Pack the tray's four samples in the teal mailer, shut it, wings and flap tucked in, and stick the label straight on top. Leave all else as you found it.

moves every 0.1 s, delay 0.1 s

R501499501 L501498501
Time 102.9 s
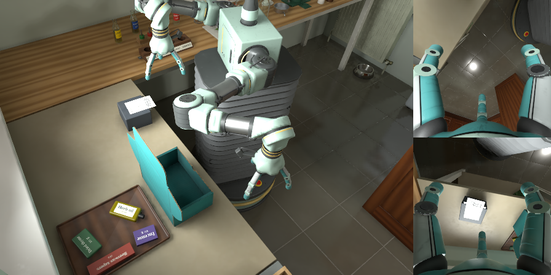C548 R464687513500600500526500403142t500418647i571541647m429541647e444649577 L552708393500600500474500597142t500582647i571459647m429459647e494663427

R501497501 L501497501
R501493501e500495499 L501493501e499496501
R501486502e500488500 L501486501e499490501
R501479502e500481500 L501478501e499482501
R501472502e501474500 L501471502e499476501
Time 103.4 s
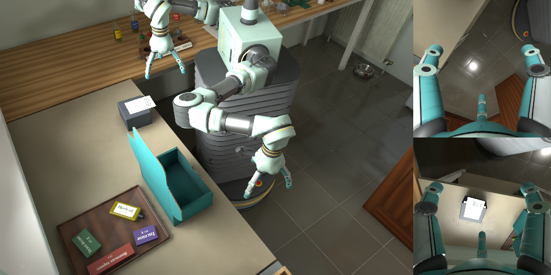C548 R464685513500600500526500403142t500418647i571541647m429541647e444647577 L552706393500600500474500597142t500582647i571459647m429459647e494662427

R501469501e501471499 L501468502e499473502
R501469501e501471499 L500469502e499473502
R501470501e500473499 L500470501e498474501
R501471501e500473499 L500471501e498474501
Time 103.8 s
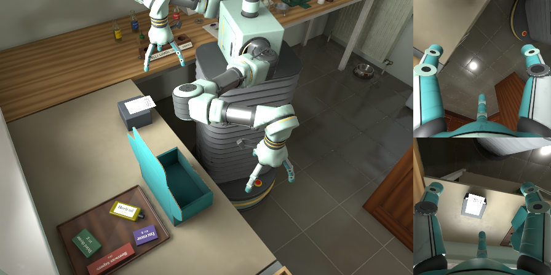C548 R464676513500600500526500403142t500418647i571541647m429541647e445639577 L552697393500600500474500597142t500582647i571459647m429459647e494654427

R501471501e500472499 L501470501e499474501
R501472501e500473500 L501471501e499475501
R501473502e500474500 L501472501e499476501
R501473502e500475500 L501473501e499476501
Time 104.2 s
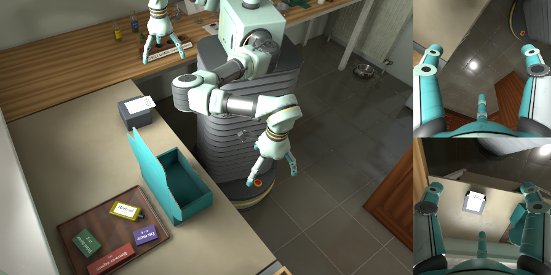C548 R464668513500600500526500403142t500418647i571541647m429541647e445630577 L552689393500600500474500597142t500582647i571459647m429459647e494645427

R501473502e500476500 L501473501e499477501
R501475502e499477499 L501475502e498478501
R501473501e499475499 L501472502e498476501
R501470501e499472499 L501470502e498473501
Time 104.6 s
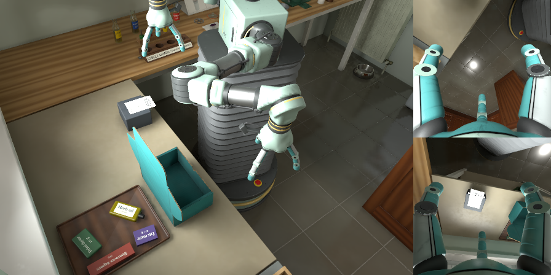C548 R464660513500600500526500403142t500418647i571541647m429541647e445622577 L552681393500600500474500597142t500582647i571459647m429459647e494637427

R501468501e500470499 L501468501e498472501
R501469502e500470499 L501469501e499472501
R501470502e500471500 L501469501e499473501
R501471502e500472500 L501470501e498474501
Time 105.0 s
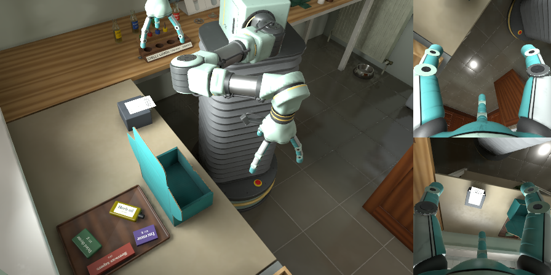C548 R464651513500600500526500403142t500418647i571541647m429541647e445613577 L552672393500600500474500597142t500582647i571459647m429459647e494628427

R501473501e499474499 L501472502e498476501
R501477501e498477499 L501477502e498480501
R501483501 L501483502
hold
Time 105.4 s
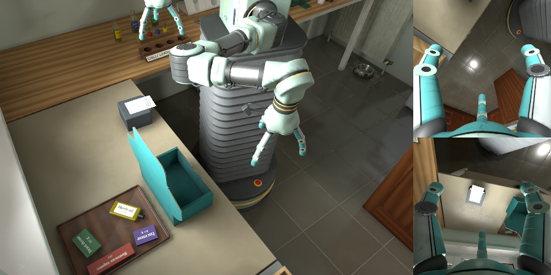C548 R464643513500600500526500403142t500418647i571541647m429541647e445605577 L552664393500600500474500597142t500582647i571459647m429459647e494619427

hold
hold
hold
hold
R501498502
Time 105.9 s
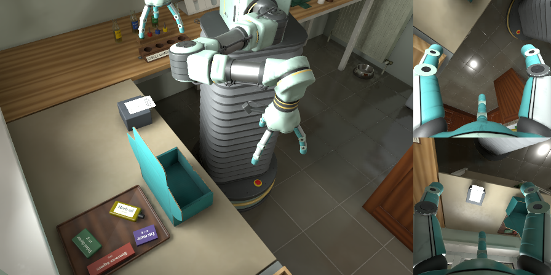C548 R464642513500600500526500403142t500418647i571541647m429541647e444603577 L552663393500600500474500597142t500582647i571459647m429459647e494617427

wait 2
L501497501
L502495501499500499500
L504492501499501497500
L506489501499501495500
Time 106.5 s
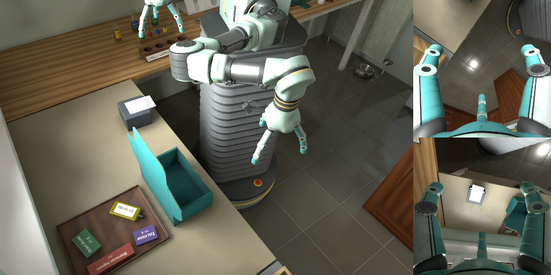C548 R464641513500600500526500403142t500418647i571541647m429541647e444603577 L552662393500600500474501597142t500582647i571459647m429459647e494617427

L508486502499501493500e497508502
L509482502499501492500e498509501
L511478502498502490500e496512502
L511474502498502489500e496513502
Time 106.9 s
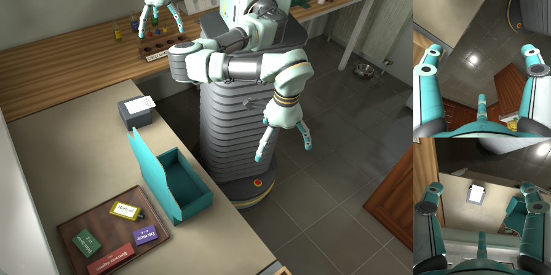C548 R464641513500600500526500403142t500418647i571541647m429541647e444603577 L555658393508600498476503597142t500582647i571459647m429459647e493618427

L512471503498503487500e497512502
L511467504498502485500e496514503
L510464506497502483500e497515503
L508460507497502482500e495517504
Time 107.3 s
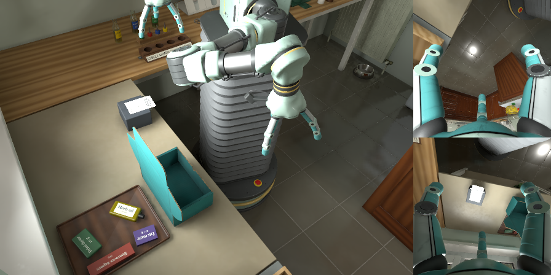C548 R464642513500600500526500403142t500418647i571541647m429541647e444603577 L558650393521598496479509597142t500582647i571459647m429459647e493621428

L506457509497503480500e495518504
L503453511497503479500e495517505
L500451513496502477500e496520505
L495449515496502476500e495523506
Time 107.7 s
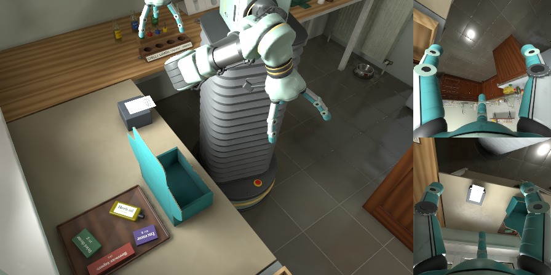C548 R464641513500600500526500403142t500418647i571541647m429541647e444602577 L560637395541591491484516597142t500582647i571459647m429459647e491626429

L490448518496502475500e496523506
L484448521496501474500e496524507
L478448525495501473500e496525508
L472449529494500472500e496527509
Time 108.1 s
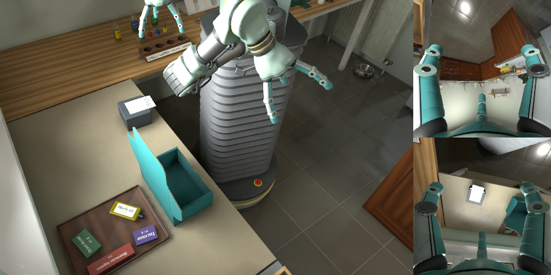C548 R464641513500600500526500403142t500418647i571541647m429541647e444602577 L558620400563576487492524597142t500582647i571459647m429459647e490632430

L466453533494500471500e497530509
L460456537493500471500e498531509
L455461540493500470500e499531509
L450467544492500470500e500532510
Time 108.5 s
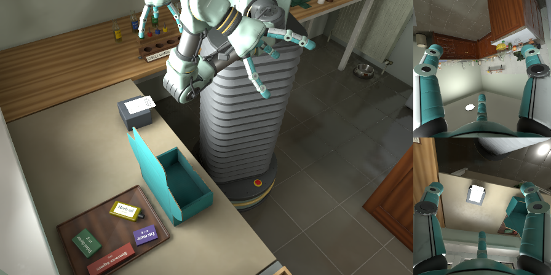C548 R464642513500600500526500403142t500418647i571541647m429541647e444602577 L548605410583552482501532595142t500582647i571459647m429459647e489641433

L447474549491499469500e501534511
L445483554490498469500e504538511
L446493561490494467500e511541506
L455506568491483464500e528547493
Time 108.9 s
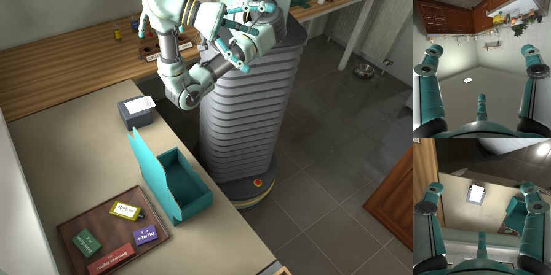C548 R464641513500600500526500403142t500418647i571541647m429541647e444602577 L531597424596520479512539591142t500582647i571459647m429459647e490651435

L474517567493470466500e549545474
L496522558495457473500e567536458
L512522546496450482500e577521449
L519519538495448491500e581507448
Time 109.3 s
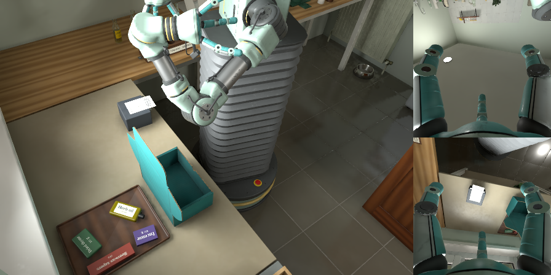C548 R464641513500600500526500403142t500418647i571541647m429541647e444602577 L523600445599485507500543590142t500582647i571459647m429459647e502665430

L518516534493448497500e582495451
L512515532490450502500e581485456
L506516530487452505500e579476461
L500519527484455507500e575468467
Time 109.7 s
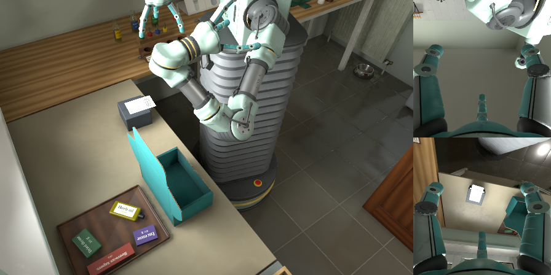C548 R464641513500600500526500403142t500418647i571541647m429541647e444602577 L528606456579483558456550575142t500582647i571459647m429459647e527665414

L495521523481459509500e575461471
L492523518478462510500e569454477
L489525512475466512500e564448482
L488526507472470512500e558444487
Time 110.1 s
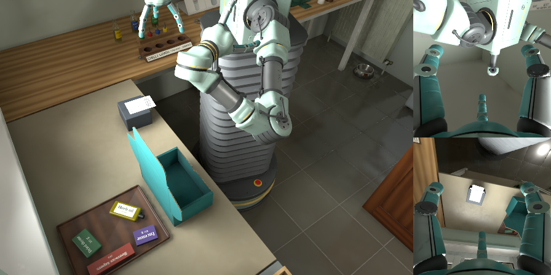C548 R464641513500600500526500403142t500418647i571541647m429541647e444603577 L525613464547503588426555537142t500582647i571459647m429459647e551654404

L487527502470474513500e552440492
L486526498468479513500e544437496
L487525493467483513500e536434501
L488523489466487512500e531433505
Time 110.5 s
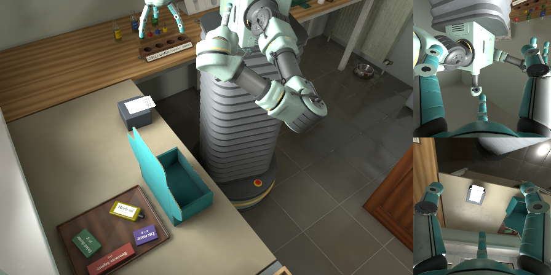C548 R464641513500600500526500403142t500418647i571541647m429541647e444603577 L520623464519536591413550498142t500582647i571459647m429459647e569636400

L489521486466491511500e526435507
L490519484466494511500e520434511
L491516482467498510500
L491513481467501509500
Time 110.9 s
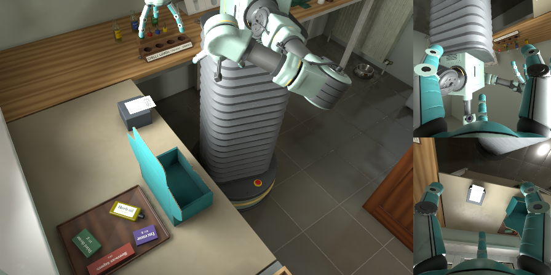C548 R464641513500600500526500403142t500418647i571541647m429541647e444602577 L515631459504567574410534474142t500582647i571459647m429459647e578617402

L491509481469503507500
L491507481470505506500
L491504483472507505500e495446519
L492503484474508505500e493450520
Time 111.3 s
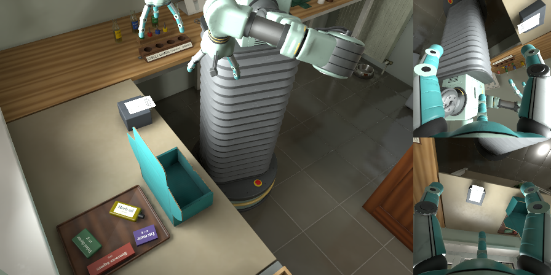C548 R464641513500600500526500403142t500418647i571541647m429541647e444603577 L512635452499588548407517469142t500582647i571459647m429459647e580598407

L492501485476509504500e491454520
L492500487478509503500
L492498489480509502500
L492497491482509502500
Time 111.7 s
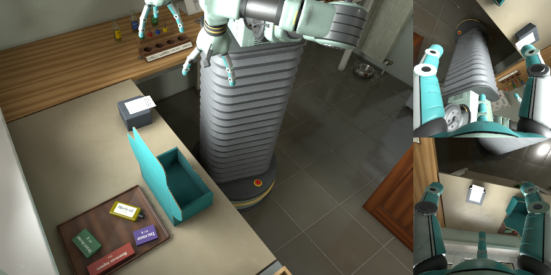C548 R464641513500600500526500403142t500418647i571541647m429541647e444602577 L509636446499597524403506475142t500582647i571459647m429459647e578583413

L493497492484509501500
L493497494486508501500
L495498495488507500500
L496498497491506500500
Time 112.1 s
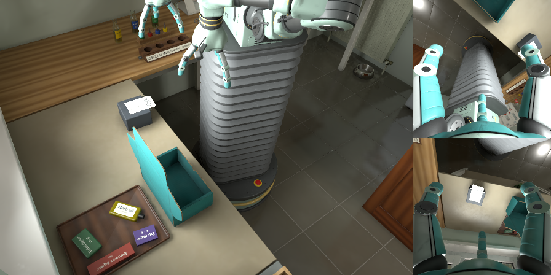C548 R464641513500600500526500403142t500418647i571541647m429541647e444602577 L507636443500600508401501484142t500582647i571459647m429459647e575575417

L497498498493505500500
L498497499
L499498500497502500500
hold
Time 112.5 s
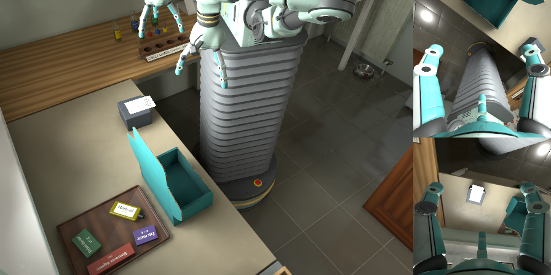C548 R464641513500600500526500403142t500418647i571541647m429541647e444602577 L505636441500600500401500489142t500582647i571459647m429459647e573571420

hold
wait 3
L502497502
L502497503
hold
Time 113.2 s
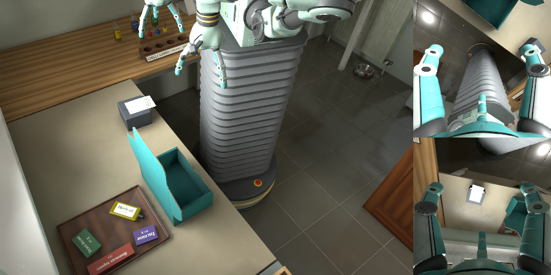C548 R464641513500600500526500403142t500418647i571541647m429541647e444602577 L505636441500600499401500489142t500582647i571459647m429459647e572570420

hold
hold
hold
B500501498
B501504490
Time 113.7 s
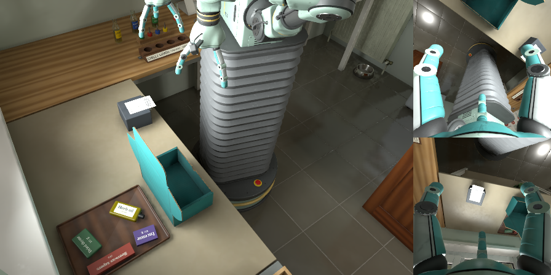C548 R464641513500600500526500403142t500418647i571541647m429541647e444602577 L506636442500600499401500489142t500582647i571459647m429459647e572570420

B502509477
B503514463
B504519451
B505523441
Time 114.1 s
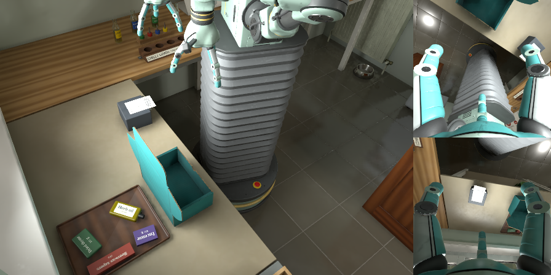C548 R463641515500600500521500402142t500418647i571541647m429541647e446602580 L500635442500600499400500495142t500582647i571459647m429459647e566570416

B506527432
B507529424
B508531419
B508532416
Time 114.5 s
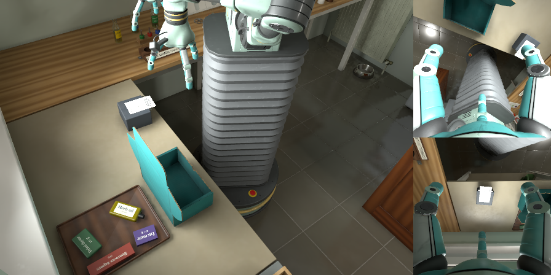C548 R459641521500600500503500400142t500418647i571541647m429541647e454602588 L482636442500600500401500513142t500582647i571459647m429459647e542570406

B508533416
B508532417
B508530422
B507527428
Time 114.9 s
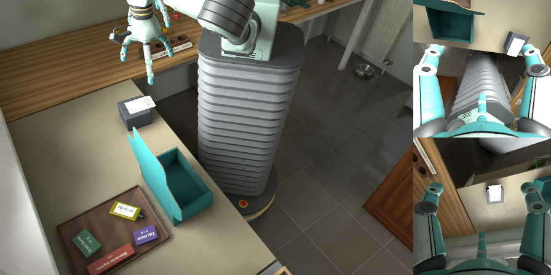C548 R455641531500600500480500402142t500418647i571541647m429541647e467603597 L460636449500600500406500535142t500582647i571459647m429459647e510570400

B506524437
B504520447
B503516459
B502511472
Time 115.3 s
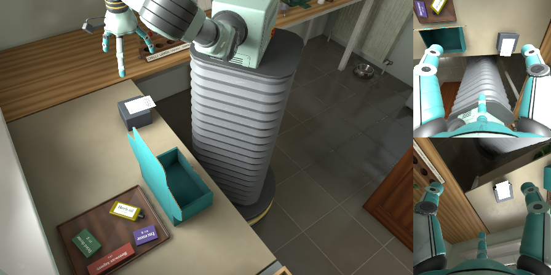C548 R454641539500600500462500407142t500418647i571541647m429541647e477603602 L444636457500600500414500551142t500582647i571459647m429459647e484570400

B501506486
hold
hold
L499506495500503500500 B500500500
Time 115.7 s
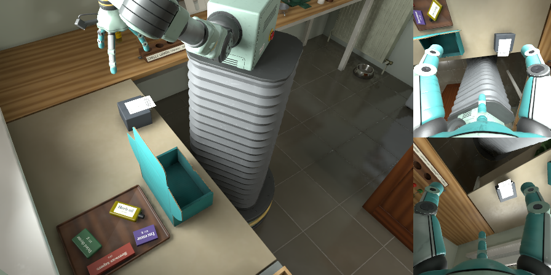C548 R454641541500600500458500409142t500418647i571541647m429541647e481603603 L440636460500600500417500556142t500582647i571459647m429459647e477570401

L494516486500506500500t500499500i499501500m501501500
L487529475500510500500t500495502i493504503m507504503
L483539465500514500500t500497500i497502500m503502500
L481547458499517501500t500494502i493504503m507504503
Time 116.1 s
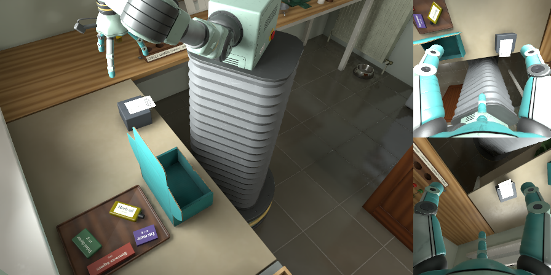C548 R454641541500600500458500409142t500418647i571541647m429541647e481602603 L438639457500600500420500560142t500581647i569460647m431460647e476573398

L481552452499519501500t500485503i480511504m520511504
L481554449499520501500t500497499i499501499m501501499
L481554447499520501500t500499498i499500497m501500497
L481554445499520500500i507496496m493496496
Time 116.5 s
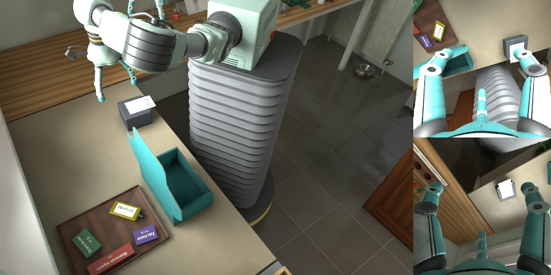C548 R454641541500600500458500409142t500418647i571541647m429541647e481602603 L431655443500600500432500574116t500569650i556468651m444468651e477586389

L482553443498521500500t500499499i502499498m498499498
L483552441498521500500t500495499i498501499m502501499
L485551439498521501500t500493500
L486549438499520501500i497502500m503502500
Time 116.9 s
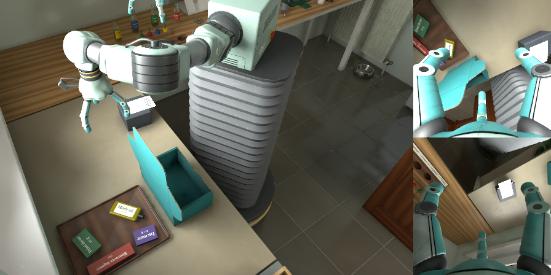C548 R454641541500600500458500409142t500418647i571541647m429541647e481603603 L425672426500600500450500587125t500571647i561465647m439465647e479594384

L488548436499520501500t500493500i496502500m504502500
L489547435499520500500t500493500i496502500m504502500
L490546434499520500500t500492500i493504500m507504500
L491545434499519500500t500500501i496502500m504502500
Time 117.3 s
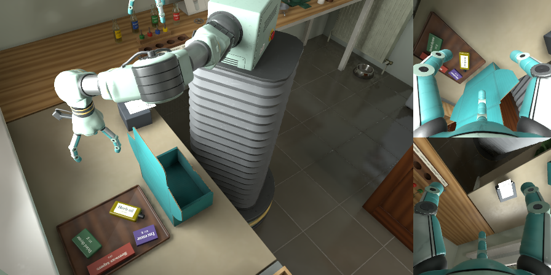C548 R454641541500600500458500409142t500418647i571541647m429541647e481603603 L420687407500600500470500595112t500562647i556467647m444467647e480598382

L492545434499519501500t500493500i484509500m516509500
L494545434499519500500t500499500i496503500m504503500
L495545433499519500500t500493499i496502500m504502500
L495545434500518500500t500494500i497502500m502502500
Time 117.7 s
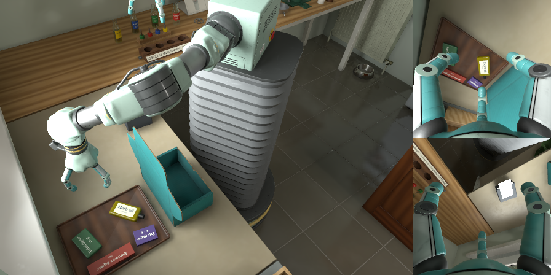C548 R454641541500600500458500409142t500418647i571541647m429541647e481603603 L417702386500600500489500599091t500556647i545474647m455474647e478606381

L496545436500518500500t500497500i490506499m510506499
L496544441500516500500t500487499i475515495m525515495
L498543447499515500500t500498500i499501500m501501500
L499540456499512501500t500498500
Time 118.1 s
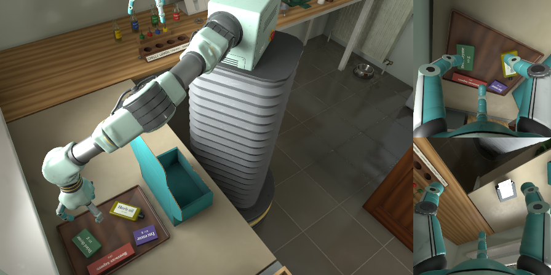C548 R454641541500600500458500409142t500418647i571541647m429541647e481603603 L415717366500600501508499600074t500550647i537479646m463479646e473619381

L500537465499510501500t500503500i512493502
L501532476
L502527485499504500500
L502518493
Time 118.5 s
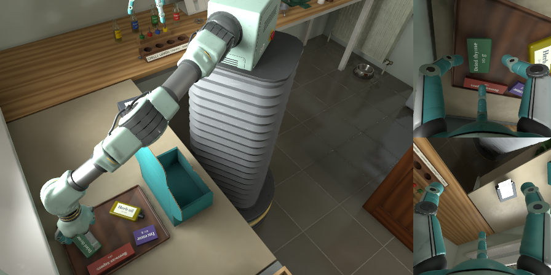C548 R454641541500600500458500409142t500418647i571541647m429541647e481603603 L414729354500600501520499598080t500548647i541476647m458476647e468634383

hold
hold
hold
hold
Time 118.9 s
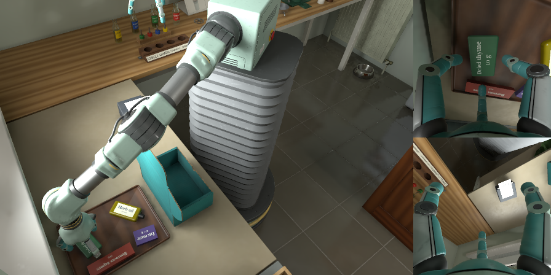C548 R454641541500600500458500409142t500418647i571541647m429541647e481603603 L414734352500600500521500598081t500548646i542476647m458476647e466639385

hold
hold
hold
L501498501
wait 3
L502498502
L502500503
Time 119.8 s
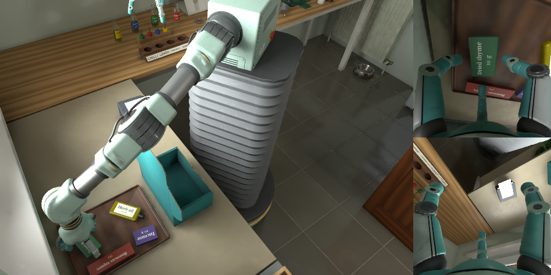C548 R454641541500600500458500409142t500418647i571541647m429541647e481603603 L414734352500600500521500598081t500548646i542476647m458476647e466640385

L503501504
L503504504
L503505503
L502506502
